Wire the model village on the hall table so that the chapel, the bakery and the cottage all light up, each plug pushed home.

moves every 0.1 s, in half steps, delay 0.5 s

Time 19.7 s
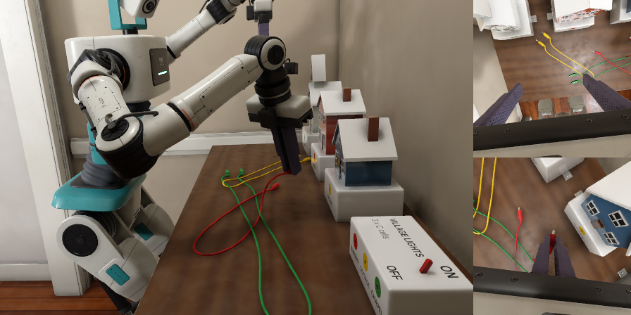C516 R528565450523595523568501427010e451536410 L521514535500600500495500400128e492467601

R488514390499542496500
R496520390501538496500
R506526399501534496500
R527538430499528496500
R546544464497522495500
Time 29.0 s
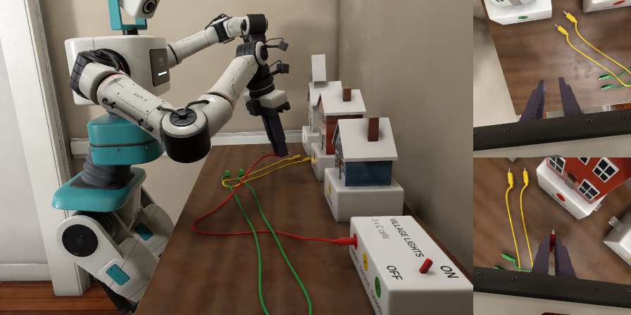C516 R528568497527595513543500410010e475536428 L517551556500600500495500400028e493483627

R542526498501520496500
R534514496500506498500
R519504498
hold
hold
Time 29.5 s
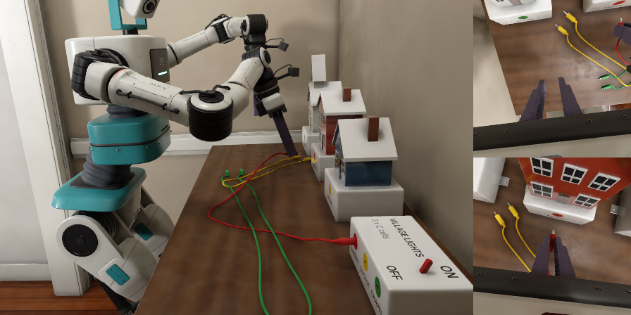C516 R538572508534594499498500400010e487530441 L517551556500600500495500400028e493483627

R500500500
hold
R504498499500502500500
R506498499
R508498500
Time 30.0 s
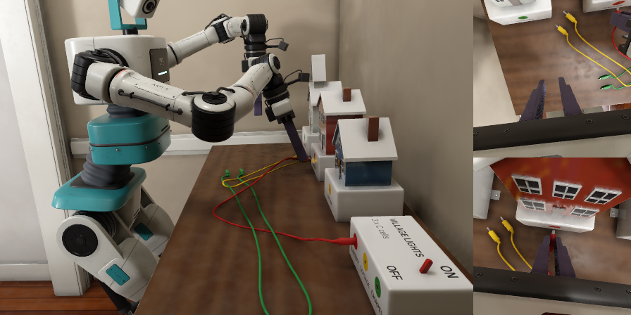C516 R544575507536593498493500400010e488531444 L517551556500600500495500400028e493483627

R509500498
R511500498
R511500498
R513500499
R515500497
R517500498499500496500
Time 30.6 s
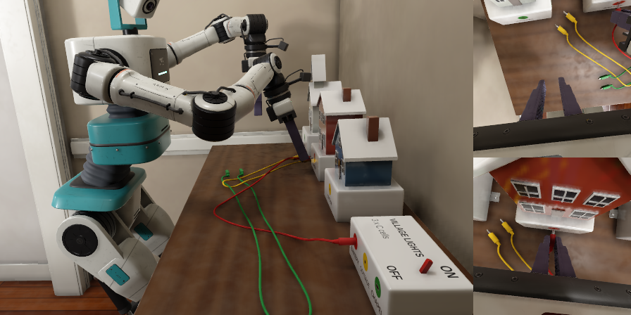C516 R545575507536593497492500400010e488531445 L517551556500600500495500400028e493483627

R519500498
R523498497
R523498497501500494500
hold
hold
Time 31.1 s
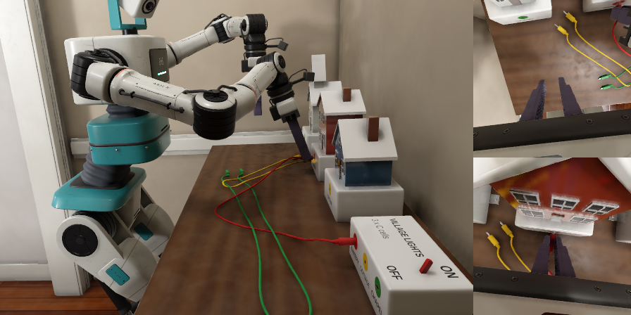C516 R547575507534594497492500400010e488530445 L517551556500600500495500400028e493483627

hold
R511500498501502496500
R504500499500502498518
R502502499
hold
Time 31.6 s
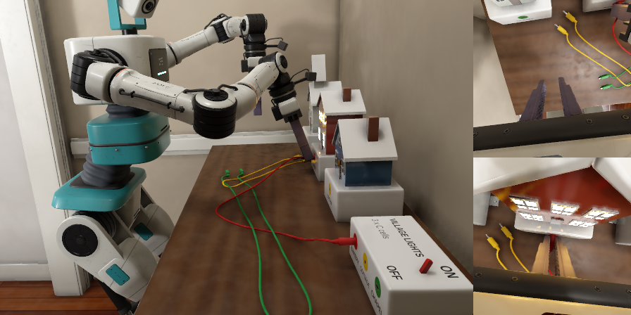C516 R548575507535594497492500400010e489530446 L517551556500600500495500400028e493483627

hold
R498496501 L501500504
R487480503 L502500525
R475462510500496500500 L503500548
R465450535498480501500 L502500566
R461448559494462501496e518464521 L504500575
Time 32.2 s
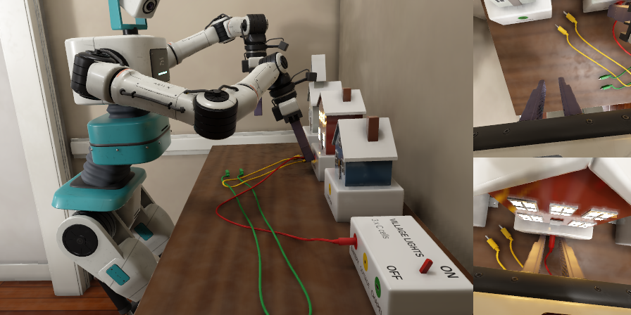C516 R548575507535594497492500400028e489530446 L517551556500600500495500400028e493483627

R470466573490452500500e521466532 L505500565
R485488581490448500500e521478542 L503500546
R505508581492448498500 L501500523
R522520577493450496500
R543534554495462497500
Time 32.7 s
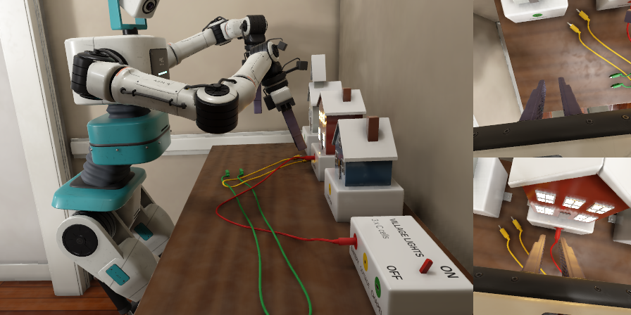C516 R542566512536593500502499400028e490528446 L518551567500600499495499400028e489485635

R557540528497478497500
R550536508500490498500
R535526498
R519512496
hold
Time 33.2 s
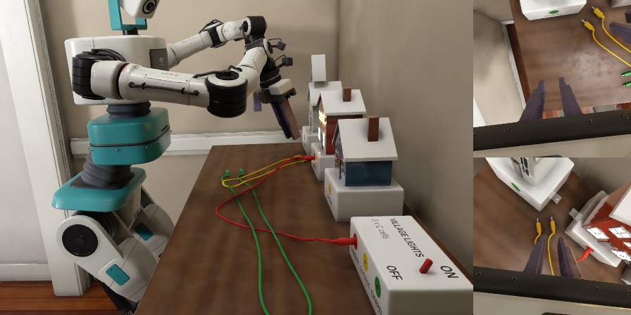C516 R542566533535593508548489413024e495522458 L518551576500600500495500400028e484487643

R502500500
hold
R500502500
R498508500
R499518498500500500497
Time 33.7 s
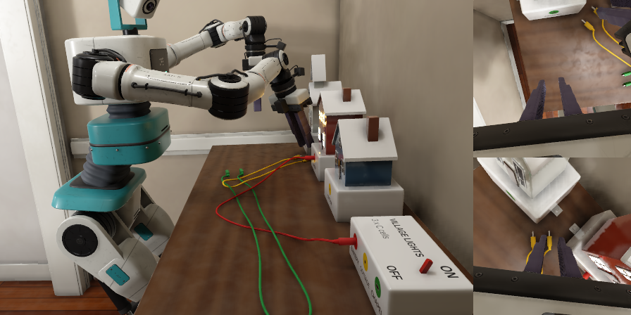C516 R552573535536593510554489416024e495524462 L518551576500600500495500400028e485486643

R499528498
R498534500
R499534498
R500530498
R500524498500498500500
R500516498
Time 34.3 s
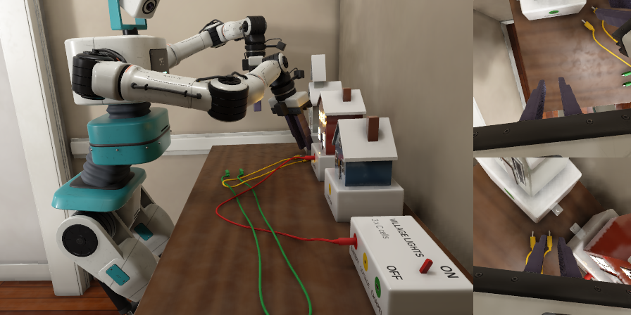C516 R552576535536593510553489416024e495525462 L518551576500600500495500400028e485486643

hold
hold
R500502500500500500479
hold
hold
